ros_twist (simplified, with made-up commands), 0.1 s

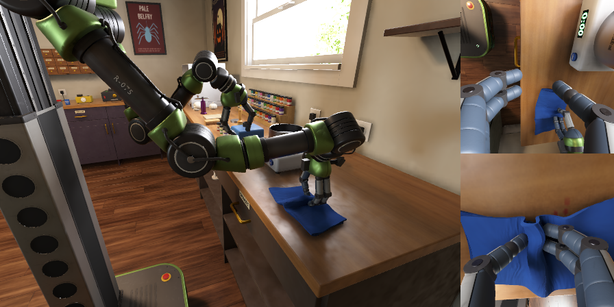R 630 -286 883, 0 0 -100, -3 -100 0, 15, tips 0 -18 145, 12 15 146, -12 12 147. L 493 -48 1049, 18 -1 -98, 98 -2 18, 38, tips 0 28 145, 12 -27 147, -12 -27 146. Camera 232 -733 1257, 29 88 -38, 95 -32 -2

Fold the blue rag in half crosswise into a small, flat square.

right_twist: {linear: {x: 0.000, y: 0.000, z: -0.011}, angular: {x: 0.00, y: 0.00, z: 0.00}}
right_gripper: {position: 0.000}
right_thumb: {thumb_x: 0.000, thumb_y: 0.000, thumb_z: 0.000}
right_index: {index_x: 0.000, index_y: 0.000, index_z: 0.000}
right_middle: {middle_x: 0.000, middle_y: 0.000, middle_z: 0.000}
left_twist: {linear: {x: 0.000, y: 0.000, z: 0.000}, angular: {x: 0.00, y: 0.00, z: 0.00}}
left_gripper: {position: 0.038}
left_thumb: {thumb_x: 0.000, thumb_y: 0.000, thumb_z: 0.000}
left_index: {index_x: 0.000, index_y: 0.000, index_z: 0.000}
left_middle: {middle_x: 0.000, middle_y: 0.000, middle_z: 0.000}
